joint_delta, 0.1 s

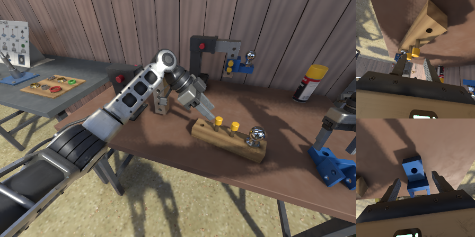R joints 45 81 -42 86 87 -104 -162, 348 -513 66, -20 5 -98, -26 -97 0, 81. L joints 65 -7 -43 59 78 -87 -54, 487 -153 129, -19 -68 -70, 96 -27 0, 44. Torso joints 337. Base. Camera 124 -9 419, 76 -8 -65, -11 -99 0

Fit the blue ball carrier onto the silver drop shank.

R457510483510507560502500 L484475485474483531488500 B500500500
